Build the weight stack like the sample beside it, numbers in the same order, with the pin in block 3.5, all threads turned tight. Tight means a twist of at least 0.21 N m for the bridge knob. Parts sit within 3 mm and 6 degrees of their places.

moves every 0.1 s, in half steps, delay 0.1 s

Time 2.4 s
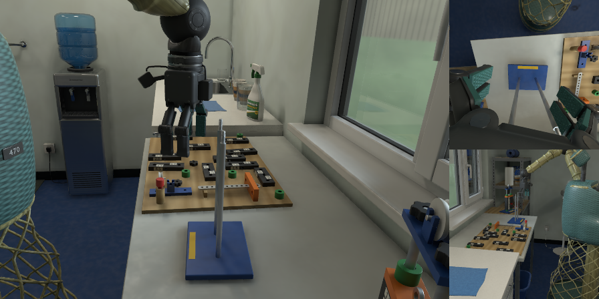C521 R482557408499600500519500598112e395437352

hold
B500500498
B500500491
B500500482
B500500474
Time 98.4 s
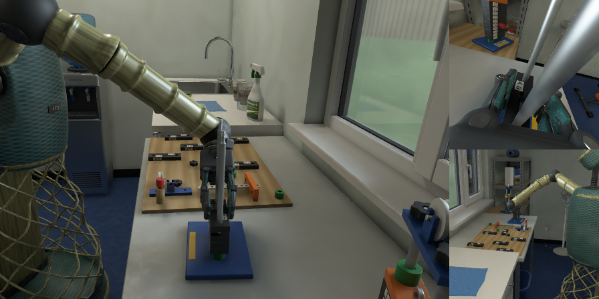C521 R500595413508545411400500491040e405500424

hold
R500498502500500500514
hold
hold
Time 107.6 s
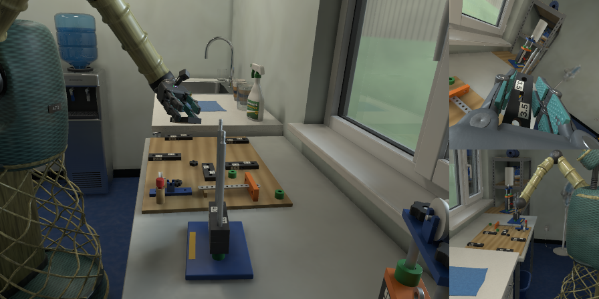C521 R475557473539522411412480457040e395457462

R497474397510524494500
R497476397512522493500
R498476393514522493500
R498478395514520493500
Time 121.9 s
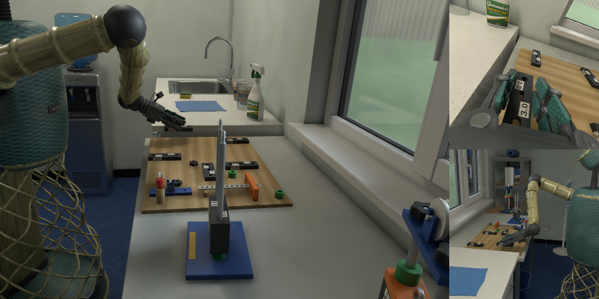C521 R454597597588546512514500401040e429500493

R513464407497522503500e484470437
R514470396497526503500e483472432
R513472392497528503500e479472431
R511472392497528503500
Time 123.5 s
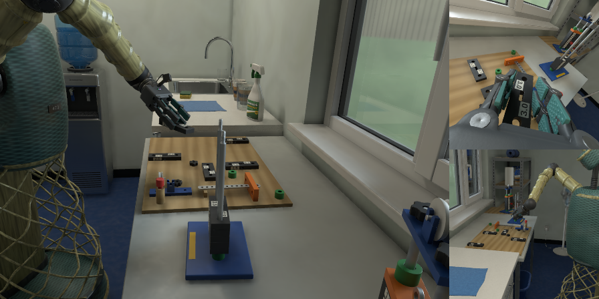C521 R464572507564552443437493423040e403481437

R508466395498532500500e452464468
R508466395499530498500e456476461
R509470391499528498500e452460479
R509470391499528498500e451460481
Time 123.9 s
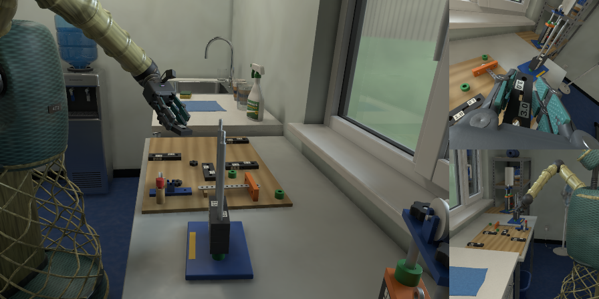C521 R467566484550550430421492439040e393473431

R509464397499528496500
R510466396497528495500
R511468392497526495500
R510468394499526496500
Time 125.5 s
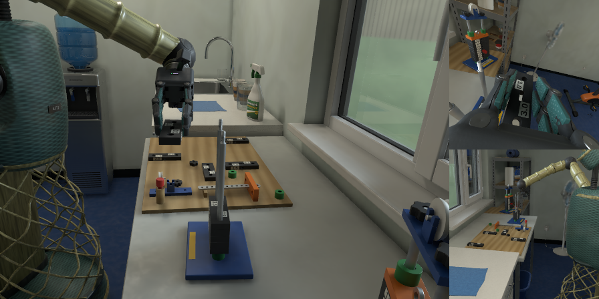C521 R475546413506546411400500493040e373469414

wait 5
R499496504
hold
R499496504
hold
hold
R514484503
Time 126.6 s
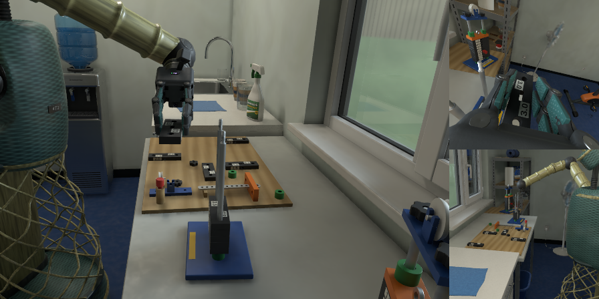C521 R475546413506546411400500493040e373469414

R532470503
R551460503500498498500
R565456503499498498500
R573466503
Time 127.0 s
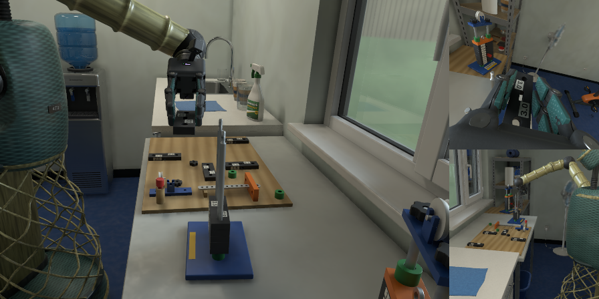C521 R485539413507546411400500493040e378469419

R577480503
R565494505
R544506504
R522516503
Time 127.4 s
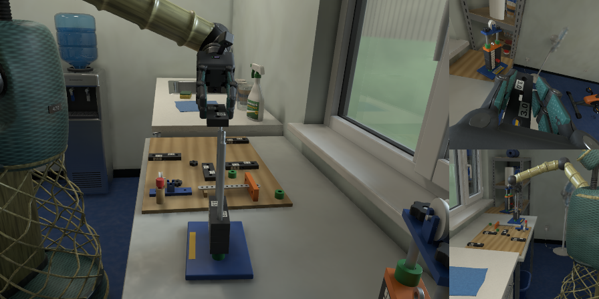C521 R499537414507545411400500493040e387472426

R508526500
R502528500
R500526502
R497514503
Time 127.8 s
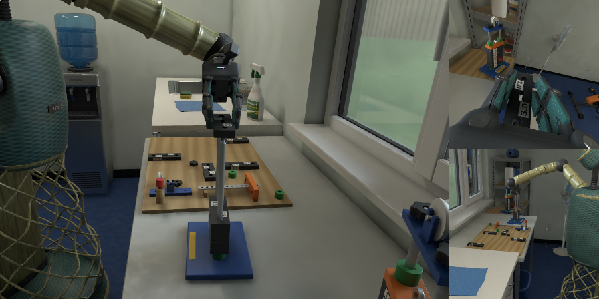C521 R500544414507545411400500492040e390475426

hold
hold
hold
hold
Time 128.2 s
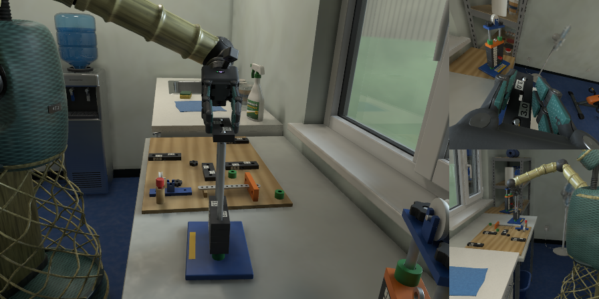C521 R500544414507545411400500492040e390475425

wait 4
R500498502500500502500
R500500500
R500504500
R500508502
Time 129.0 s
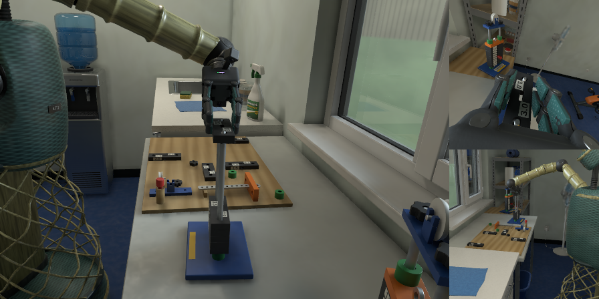C521 R500545413507545411400500492040e390475425

R500512502
R500518502
R500534502
R500550502
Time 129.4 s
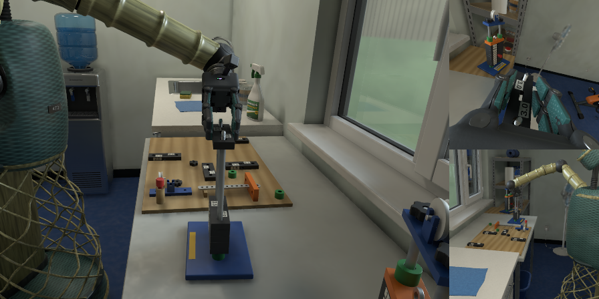C521 R500550414507545411400500492040e392477425

R500572502
R500590502
R500604502
R500600502
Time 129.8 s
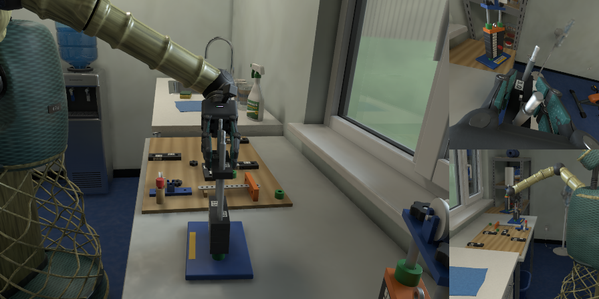C521 R500569414507545411400500492040e398486424

R500588502
R500572502
R500552502
R500536502
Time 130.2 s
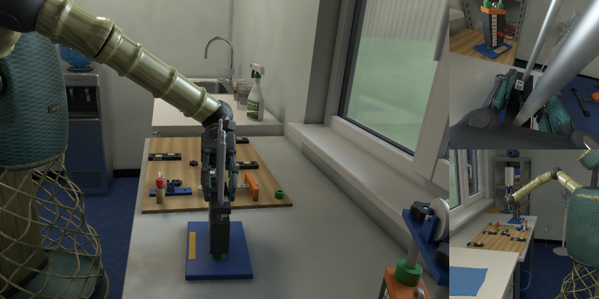C521 R500586414507545411400500492040e403494424

R500516502
R500502502
hold
hold
R500498502500500500514
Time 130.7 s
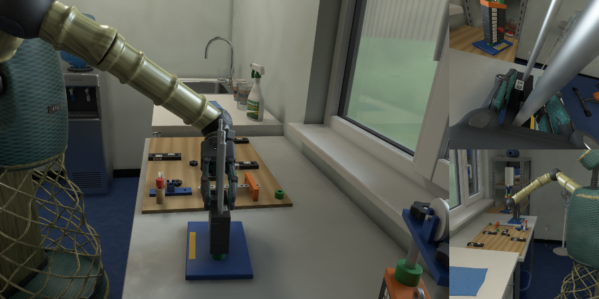C521 R500588414507545411400500492040e403496424

hold
hold
R500500500
R500496510
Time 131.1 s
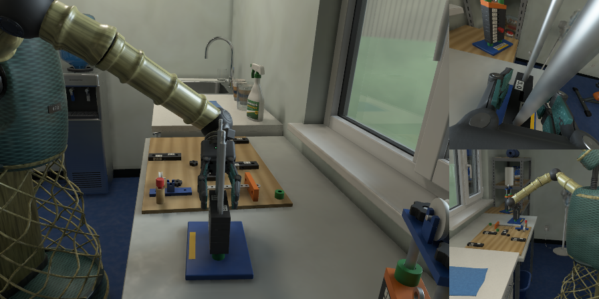C521 R500588414507545411400500492054e403496424

R497490532
R495480558500498500500
R495472583
R498474598500494502504
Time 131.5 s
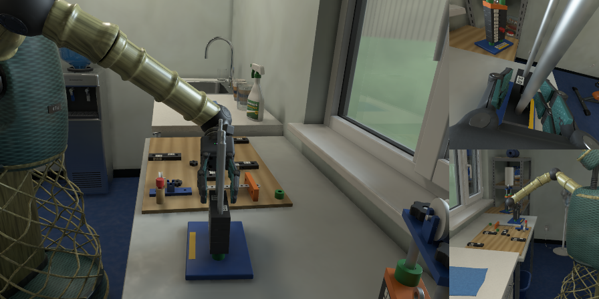C521 R499585422508545411400500491054e405492429

R500488605501486504500
R506498606503476507500
R508506607503470507500
R510510607504468507500
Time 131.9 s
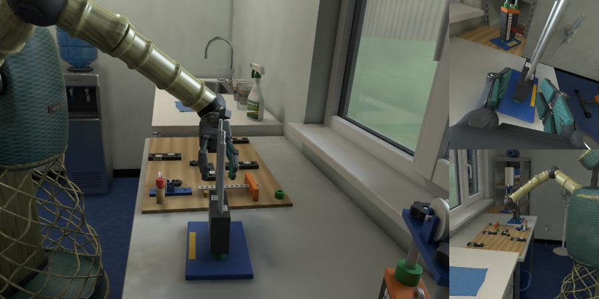C521 R499583445518547413403496478058e408489437

R510510607504466507500
R510510607503466507500
R510510609503466507500
R510510609503466505500
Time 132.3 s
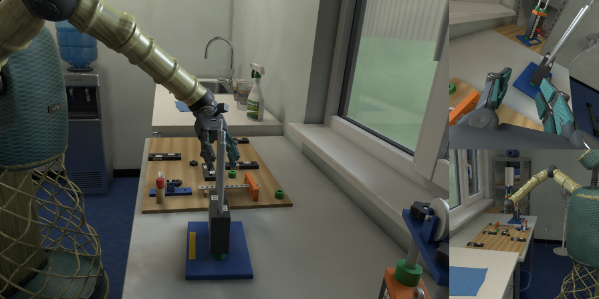C521 R501585468536550421411492454058e411487445

R510510607503468505500
R510512607503468505500
R510512607503466505500
R510510609503466503500
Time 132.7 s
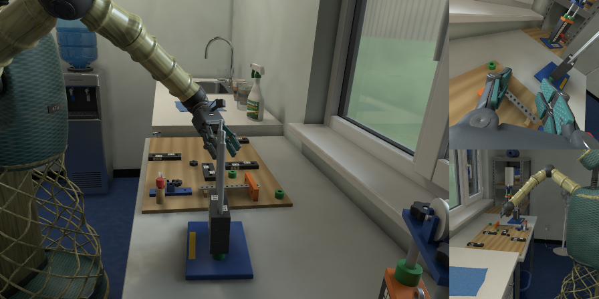C521 R503588492552553433425490434058e415487453

R510508607503468503500
R510510607504468501500
R510510607504466501500
R510510609504466501500
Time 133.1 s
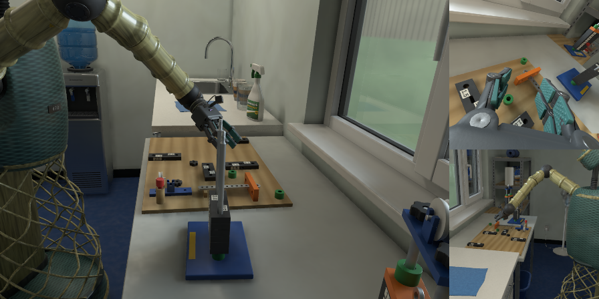C521 R505590515566555449444490418058e418488461

R508510609502468499500
R508512609503470497500
R510510609503468497500
R510510607503468497500
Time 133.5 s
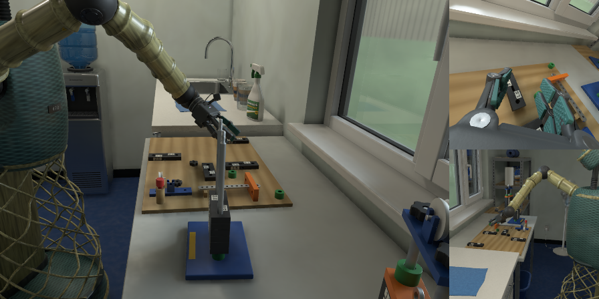C521 R507592539576555466464492407058e422490470

R510510607505470495500
R510510609505470495500
R510510609503470495500e516518547
R510508607504470493500e515518549
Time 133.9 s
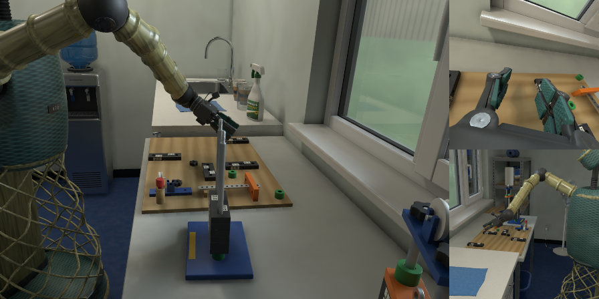C521 R509595562583554485485496401058e426494480

R508508607504472491500
R509510605504472491500
R510510599504474491500
R507506584504478493500
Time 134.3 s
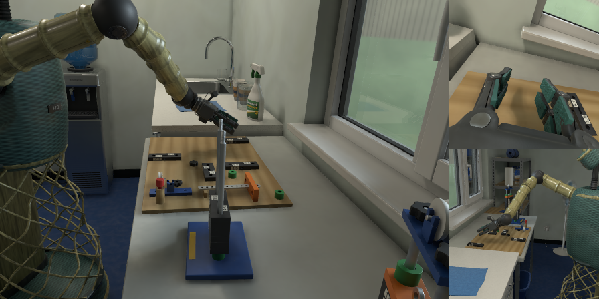C521 R510597585587549504506498400058e429500490

R504504561503484495500
R504502536503490497500e503508515
hold
hold
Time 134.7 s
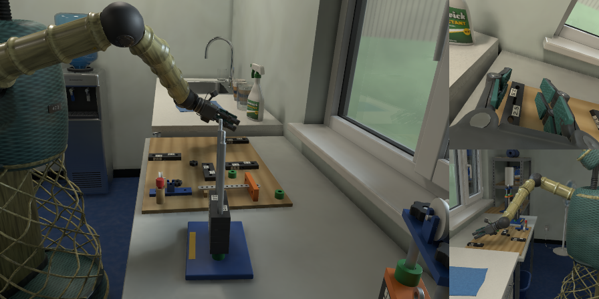C521 R511598597588546514516500401058e430503494

hold
hold
R500500500
hold
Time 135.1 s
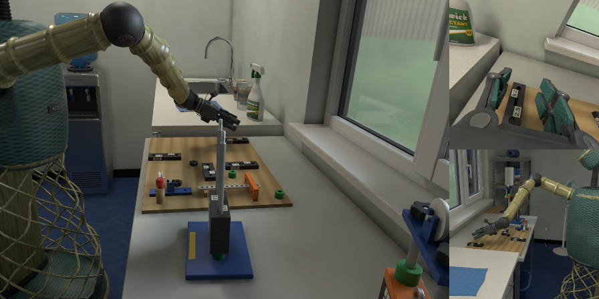C521 R511598597588546514516500401058e430503494

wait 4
R499500498
hold
hold
R500500500
hold
R502504500
